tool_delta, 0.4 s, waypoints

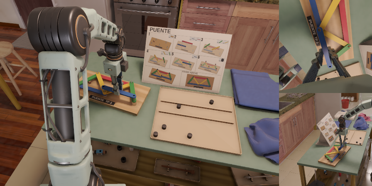R -99 653 650, 0 100 0, 38 0 93, 20. Base. Camera 748, 0 72 69, 100 0 0

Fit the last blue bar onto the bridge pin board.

R500500520500500500480 B500500500
